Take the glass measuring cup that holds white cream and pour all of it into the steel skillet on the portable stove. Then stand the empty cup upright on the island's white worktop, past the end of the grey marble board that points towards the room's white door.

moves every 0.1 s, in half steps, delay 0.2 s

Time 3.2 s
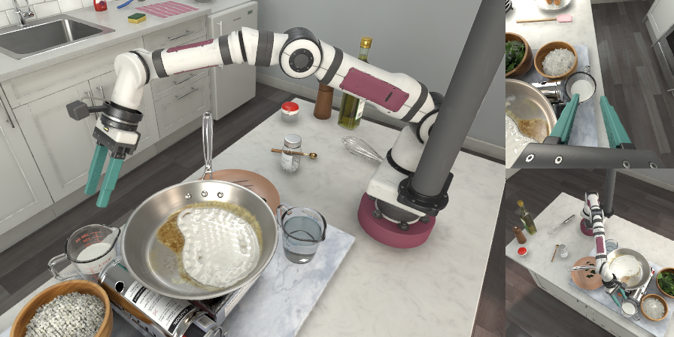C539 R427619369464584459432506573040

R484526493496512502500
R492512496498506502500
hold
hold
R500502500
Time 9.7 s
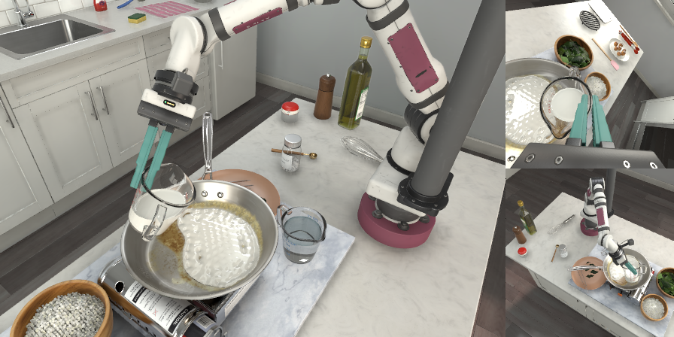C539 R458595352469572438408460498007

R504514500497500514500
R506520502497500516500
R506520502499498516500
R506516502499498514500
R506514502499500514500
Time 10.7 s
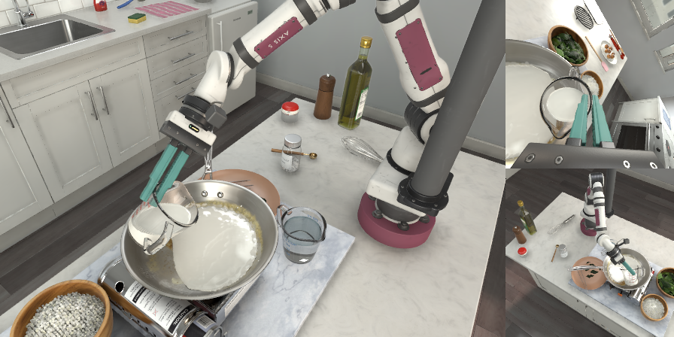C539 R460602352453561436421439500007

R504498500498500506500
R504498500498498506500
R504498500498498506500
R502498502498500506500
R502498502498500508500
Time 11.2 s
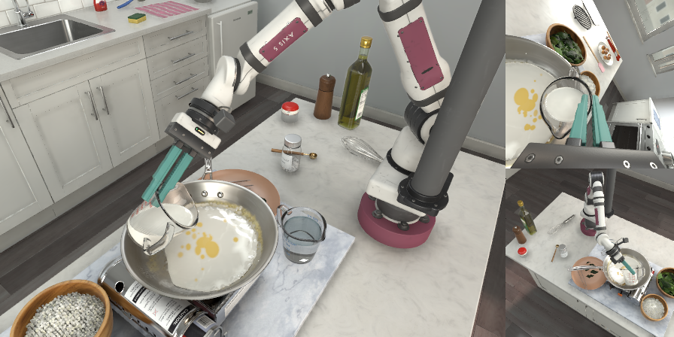C539 R461602352449557435425434500007

R504498502498500508500
R504500500500500506500
R504498500500500506500
R504498500498500506500
R504498502498500508500
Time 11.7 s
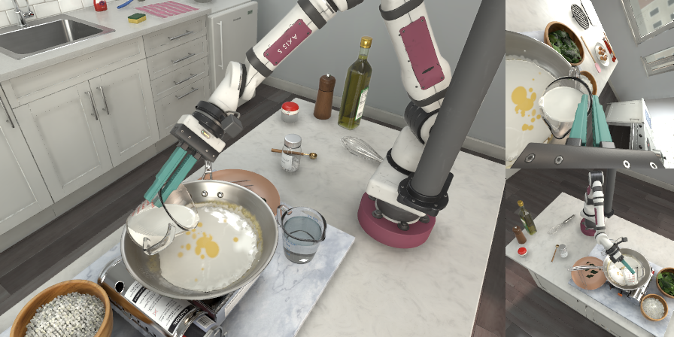C539 R462602352446553435430429500007

R504498502498500508500
R504498500498500508500
R504496500498498508500
R506496500498498508500
R506496500499500510500
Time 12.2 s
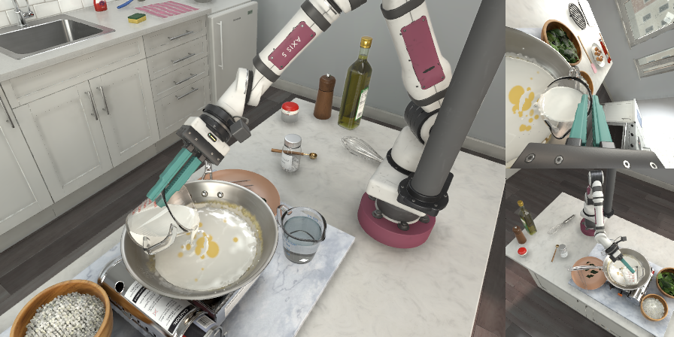C539 R463602352442548434436423501007

R506496502499500510500
R506496502499500510500
R506496500499500510500
R506496500498500508500
R506496502498498508500
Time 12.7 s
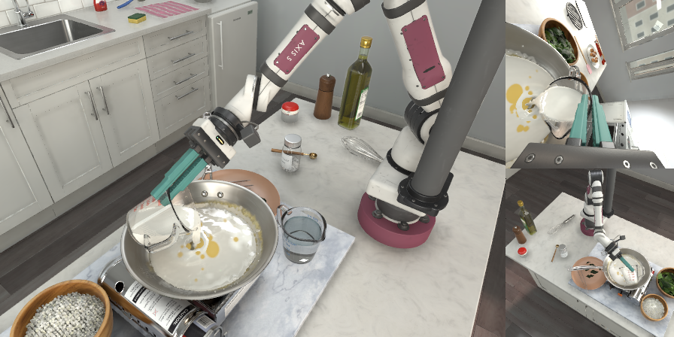C539 R464601353437541434443418502007

R506496502499498510500
R506498500499500510500
R506496500499500510500
R506496500499500510500
R506498502499500510500
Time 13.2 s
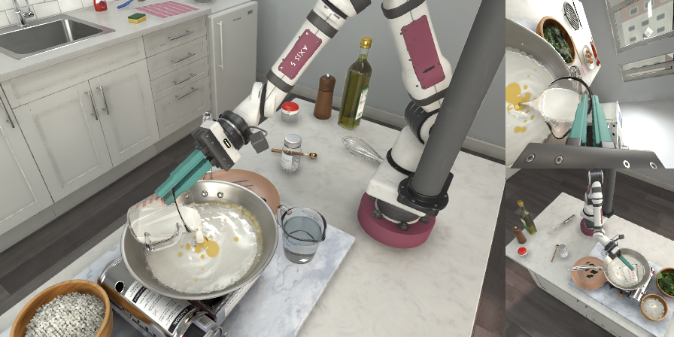C539 R466600353434535433451413503007

R506498502499500510500
R506496502499500510500
R508496500499500510500
R508494500497500512500
R508494500497498514500
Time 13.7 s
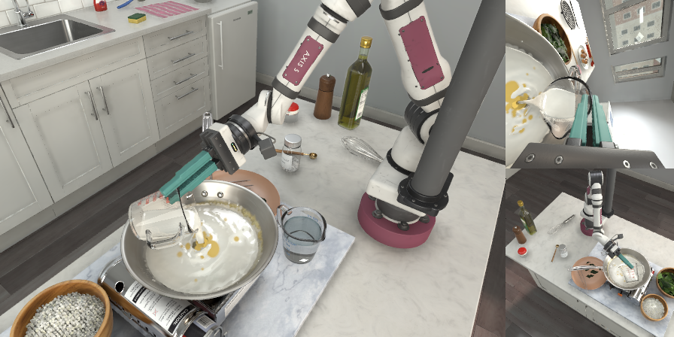C539 R467600353431528433460409504007

R510494501499498514500
R510494501499500514500
R510494501497500514500
R506496500499500510500
R504498500498500506500
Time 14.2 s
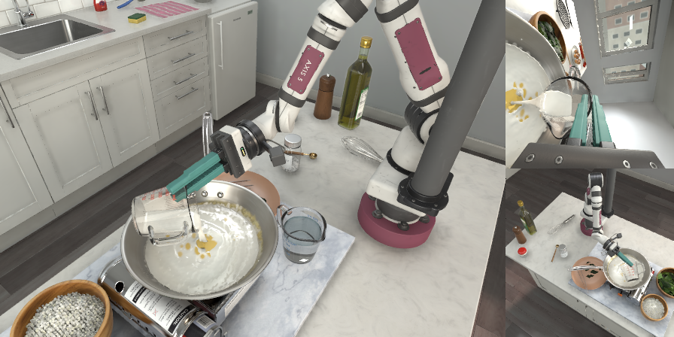C539 R470598353428517432472404506007

hold
R500498500500500502500
hold
hold
hold
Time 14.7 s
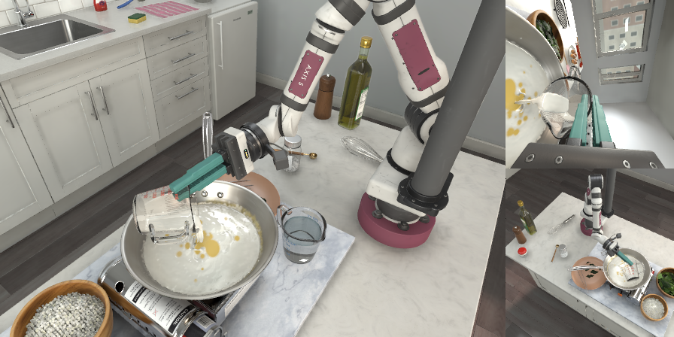C539 R471598353428514432476403506007

hold
hold
R502498500498500504500
R504498500498500506500
R506496502499498510500
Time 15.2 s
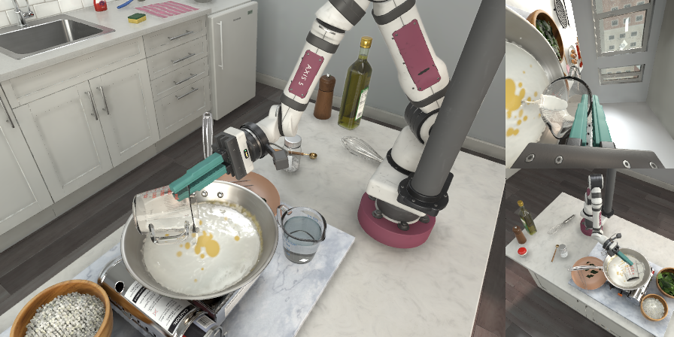C539 R471598353428513432476403506007

R510494501499498516500
R516494501497500522500
R520494501496500528500
R522494503496498530500
R522496503496498528500
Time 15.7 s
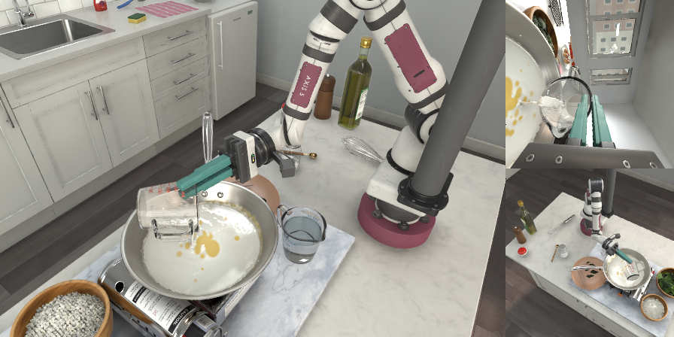C539 R474597354427501432491401508007

R514498503497500520500
R508500502499500512500
R504500502498500506500
hold
hold
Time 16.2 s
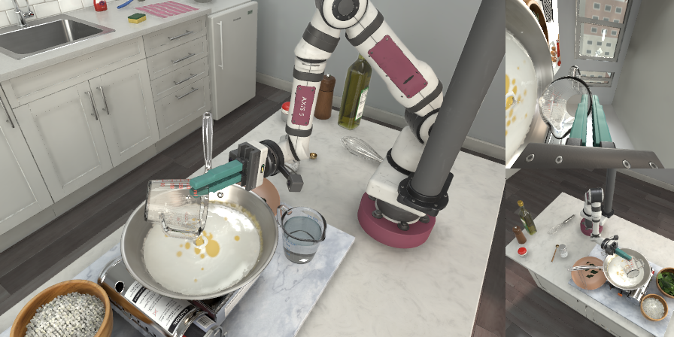C539 R478596354428485432510401511007

hold
hold
hold
hold
hold
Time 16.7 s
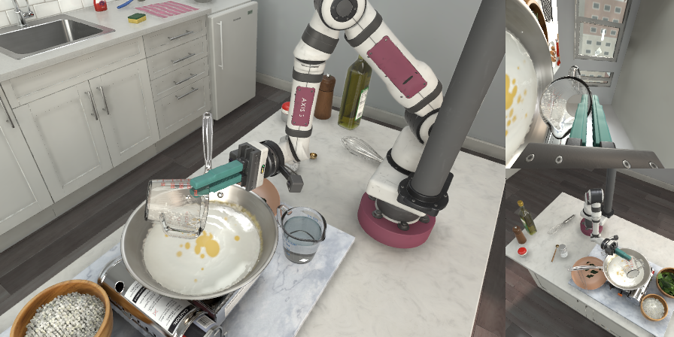C539 R478597354428485432510401511007

hold
hold
hold
hold
hold
